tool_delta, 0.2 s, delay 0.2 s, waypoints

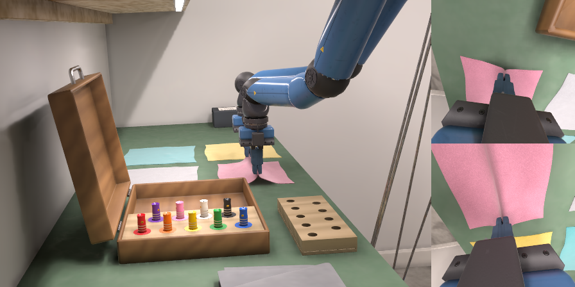R 90 406 1647, 0 100 1, -100 0 -6, 2. L 101 406 1446, 0 100 0, -100 0 -5, 2. Base. Camera 449, -1 22 98, 100 4 0

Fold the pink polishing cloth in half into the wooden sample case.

R500500460500500500501 L500500460500500499498 B500500500
